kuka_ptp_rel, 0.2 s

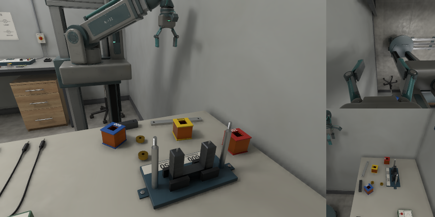R joints -60 115 8 8 0 -115 59, 264 375 271, 0 0 -100, 2 -100 0, 82. Torso joints 610. Camera 1095 37 349, -84 33 -42, 36 93 2

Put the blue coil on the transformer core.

PTP_REL {A1 6.37, A2 -1.48, A3 -0.7, A4 -0.7, A5 0.06, A6 1.49, A7 -10.10}
